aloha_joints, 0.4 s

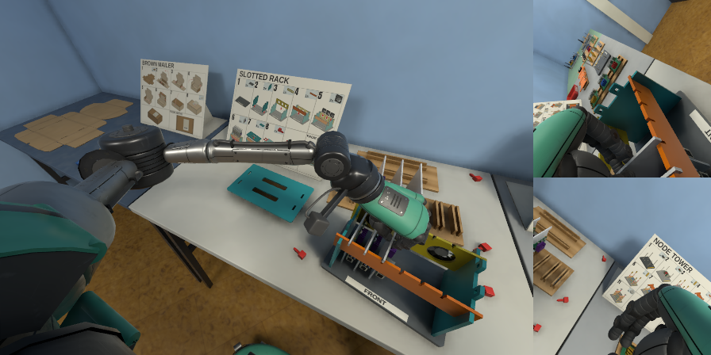R joints 101 100 -58 129 94 -85 30, 380 -356 1129, 0 0 -100, 100 1 0, 12, tips 15 34 125, 24 60 126, 6 61 125, -10 40 66, -21 39 60. L joints 80 40 -80 117 83 -46 -32, 412 -59 925, 28 -19 -94, 18 97 -15, 0, tips 14 -40 124, 23 -52 125, 6 -54 125, -10 -43 56, -22 -42 51. Torso joints 234. Base. Head 28 37. Camera 136 41 1289, 62 37 -69, 46 -88 -6
[1.392, 0.703, -1.405, 2.045, 1.450, -0.805, -0.566, 0.00, 0.014, -0.040, 0.124, 0.023, -0.052, 0.125, 0.006, -0.054, 0.125, -0.010, -0.043, 0.056, -0.022, -0.042, 0.051, 1.767, 1.738, -1.019, 2.247, 1.635, -1.489, 0.524, 0.12, 0.015, 0.034, 0.125, 0.024, 0.060, 0.126, 0.006, 0.061, 0.125, -0.010, 0.040, 0.066, -0.021, 0.039, 0.060, 0.234, 0.000, 0.000, 0.000, 0.486, 0.642]

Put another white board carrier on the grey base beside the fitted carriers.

[1.379, 0.705, -1.411, 2.042, 1.440, -0.795, -0.574, 0.00, 0.017, -0.053, 0.119, 0.022, -0.044, 0.122, 0.006, -0.048, 0.122, -0.011, -0.042, 0.056, -0.022, -0.042, 0.051, 1.766, 1.738, -1.020, 2.247, 1.635, -1.488, 0.524, 0.13, 0.015, 0.034, 0.125, 0.023, 0.060, 0.125, 0.006, 0.060, 0.125, -0.010, 0.040, 0.065, -0.021, 0.039, 0.060, 0.234, 0.000, 0.000, 0.000, 0.486, 0.642]
